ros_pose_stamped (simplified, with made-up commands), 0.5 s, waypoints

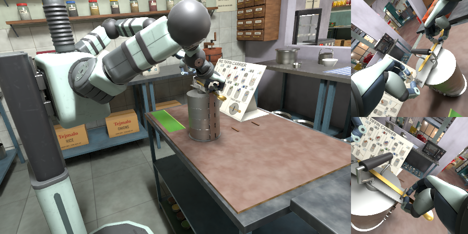R 511 -218 1014, 15 34 -93, 95 -30 4, 0, tips 14 28 91, 16 45 92, 5 37 57, -8 35 51. L 533 -58 1062, 0 -11 -99, -77 63 -7, 11, tips 14 -23 90, 15 -56 92, 5 -37 63, -8 -34 56. Base. Camera -109 -831 1268, 53 76 -37, 80 -60 -9
right_pose: {position: {x: 0.5105, y: -0.2175, z: 1.0140}, orientation: {x: -0.791, y: -0.582, z: -0.162, w: 0.094}}
right_gripper: {position: 0.0004}
right_thumb: {thumb_x: 0.0144, thumb_y: 0.0282, thumb_z: 0.0912}
right_index: {index_x: 0.0157, index_y: 0.0453, index_z: 0.0922}
right_middle: {middle_x: 0.0054, middle_y: 0.0372, middle_z: 0.0570}
right_ring: {ring_x: -0.0083, ring_y: 0.0345, ring_z: 0.0509}
left_pose: {position: {x: 0.5333, y: -0.0580, z: 1.0615}, orientation: {x: 0.425, y: -0.904, z: 0.050, w: 0.025}}
left_gripper: {position: 0.0107}
left_thumb: {thumb_x: 0.0143, thumb_y: -0.0230, thumb_z: 0.0903}
left_index: {index_x: 0.0146, index_y: -0.0561, index_z: 0.0916}
left_middle: {middle_x: 0.0054, middle_y: -0.0367, middle_z: 0.0625}
left_ring: {ring_x: -0.0083, ring_y: -0.0338, ring_z: 0.0558}
base: {forward: 0.0000, left: 0.0000, turn_left: 0.000}

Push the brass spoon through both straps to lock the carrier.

right_pose: {position: {x: 0.5104, y: -0.2175, z: 1.0141}, orientation: {x: -0.791, y: -0.582, z: -0.162, w: 0.094}}
right_gripper: {position: 0.0000}
right_thumb: {thumb_x: 0.0148, thumb_y: 0.0318, thumb_z: 0.0896}
right_index: {index_x: 0.0166, index_y: 0.0415, index_z: 0.0902}
right_middle: {middle_x: 0.0054, middle_y: 0.0374, middle_z: 0.0564}
right_ring: {ring_x: -0.0083, ring_y: 0.0345, ring_z: 0.0510}
left_pose: {position: {x: 0.5396, y: -0.1059, z: 1.0527}, orientation: {x: 0.524, y: -0.848, z: 0.062, w: 0.045}}
left_gripper: {position: 0.0108}
left_thumb: {thumb_x: 0.0142, thumb_y: -0.0230, thumb_z: 0.0903}
left_index: {index_x: 0.0146, index_y: -0.0562, index_z: 0.0917}
left_middle: {middle_x: 0.0054, middle_y: -0.0367, middle_z: 0.0629}
left_ring: {ring_x: -0.0083, ring_y: -0.0338, ring_z: 0.0561}
base: {forward: 0.0000, left: 0.0001, turn_left: 0.000}
